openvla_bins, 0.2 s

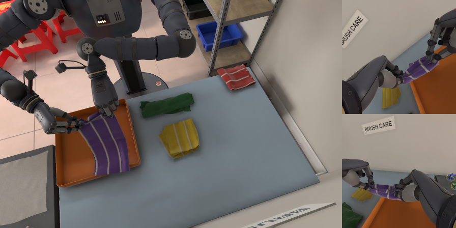R -329 34 702, 76 22 62, 28 75 -60, 0, tips 15 39 126, 25 49 125, 7 51 127, -10 43 56, -22 42 51. L -222 -2 710, 10 60 79, -27 -75 60, 0, tips 15 -38 126, 26 -49 125, 6 -51 126, -10 -43 56, -22 -42 51. Base. Camera 847, -3 -45 -89

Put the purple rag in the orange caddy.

127 125 132 130 127 128 0 128 128 128 128 128 128 128 128 128 128 128 128 128 128 128 126 125 132 130 127 128 0 128 128 128 128 128 128 128 128 128 128 128 128 128 128 128 128 128 128
